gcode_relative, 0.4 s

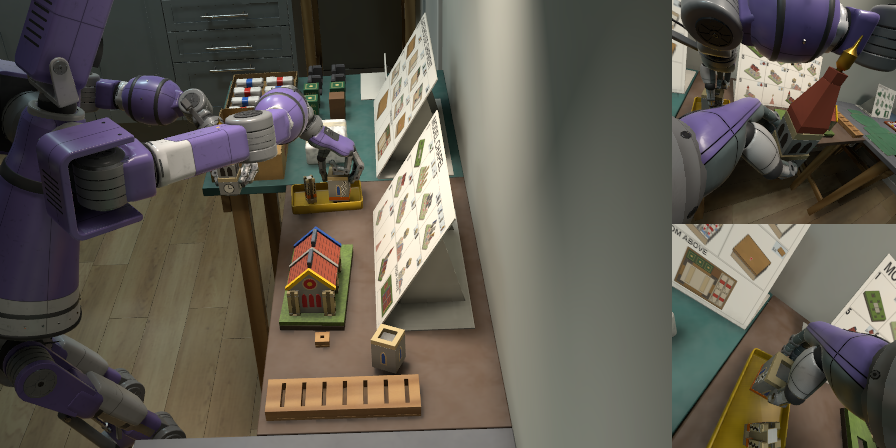R 665 -86 69, -2 -2 -100, 71 -70 0, 48, tips 15 11 125, 24 74 125, 7 74 126, -9 33 67. L 411 -15 140, -58 -59 -57, -71 70 0, 38, tips 14 -18 124, 24 -71 125, 6 -72 125, -9 -34 67. Base. Camera -423 -1512 1166, 49 66 -57, 77 -63 -7

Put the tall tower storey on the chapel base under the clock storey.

T1 G91 G1 X0.5 Y0.0 Z31.4 A0.0 B0.0 C0.0 S69.6
T1 M100 (thumb) 0.0 -5.9 0.1
T1 M100 (index) 0.0 12.9 0.0
T1 M100 (middle) 0.0 13.5 0.0
T1 M100 (ring) 0.0 5.3 -0.4
T2 G91 G1 X0.0 Y0.0 Z0.0 A0.0 B0.0 C0.0 S23.8
